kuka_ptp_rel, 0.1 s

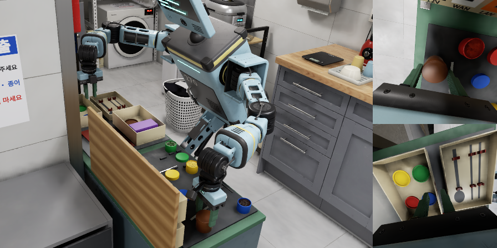R joints 129 47 -96 98 94 -88 -39, 544 -259 105, -1 0 -100, -100 1 1, 28. L joints 122 62 -95 50 94 -85 -15, 554 626 62, 0 0 -100, -5 -100 0, 60. Torso joints 323. Base. Camera 1186 1276 903, -54 -68 -49, -80 59 8

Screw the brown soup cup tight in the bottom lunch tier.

L: PTP_REL {A1 -0.12, A2 -0.21, A3 0.21, A4 -0.57, A5 0.13, A6 -0.12, A7 1.07}
L: GRIP(50.1)
